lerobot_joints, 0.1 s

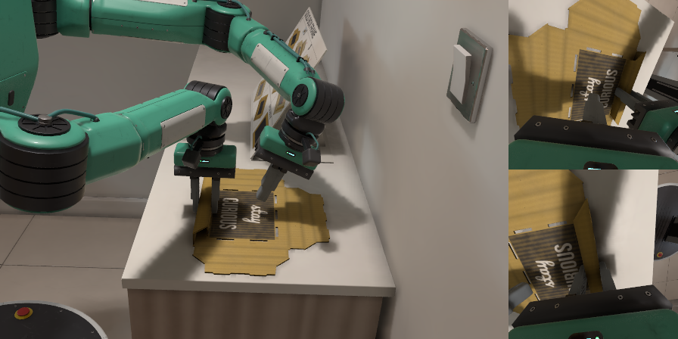R joints 82 -1 -96 85 -97 84 -24, 512 139 819, -1 -2 -100, -94 -34 1, 24. L joints 83 32 -91 76 107 -94 -25, 616 174 852, -39 -14 -91, -85 -32 41, 0. Torso joints 571. Base. Camera 906 -692 1389, -30 83 -47, 93 35 3
{"right_j1.pos": 82.1, "right_j2.pos": -0.8, "right_j3.pos": -96.0, "right_j4.pos": 84.8, "right_j5.pos": -97.3, "right_j6.pos": 84.2, "right_j7.pos": -23.6, "right_grip.pos": 22, "left_j1.pos": 82.8, "left_j2.pos": 32.1, "left_j3.pos": -91.2, "left_j4.pos": 76.4, "left_j5.pos": 107.1, "left_j6.pos": -94.1, "left_j7.pos": -25.2, "left_grip.pos": 0, "t1.pos": 571.0, "forward.pos": 0.0, "left.pos": 0.0, "turn_left.pos": 0.0}

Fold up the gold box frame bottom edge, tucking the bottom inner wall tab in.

{"right_j1.pos": 82.0, "right_j2.pos": -0.7, "right_j3.pos": -96.1, "right_j4.pos": 84.7, "right_j5.pos": -97.3, "right_j6.pos": 84.1, "right_j7.pos": -23.7, "right_grip.pos": 20, "left_j1.pos": 82.7, "left_j2.pos": 32.1, "left_j3.pos": -91.2, "left_j4.pos": 76.2, "left_j5.pos": 107.1, "left_j6.pos": -94.2, "left_j7.pos": -25.4, "left_grip.pos": 0, "t1.pos": 570.8, "forward.pos": -0.1, "left.pos": -0.1, "turn_left.pos": 0.0}
